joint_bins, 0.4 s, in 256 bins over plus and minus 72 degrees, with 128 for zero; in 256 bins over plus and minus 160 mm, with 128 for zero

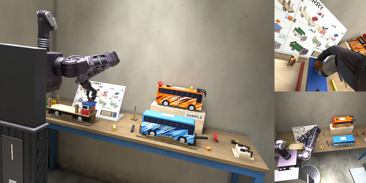R joints 105 28 -131 128 50 -81 138, 437 -110 949, 0 0 -100, 88 -47 0, 17, tips 9 24 104, 20 52 105, 7 56 105, -9 36 47, -19 35 43. Torso joints 711. Base. Camera -913 -806 1358, 95 24 -20, 26 -96 11

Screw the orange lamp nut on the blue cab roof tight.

128 128 128 128 128 128 128 8 130 130 127 128 128 128 128 127 127 128 128 128 128 128 128 128 128 128 128
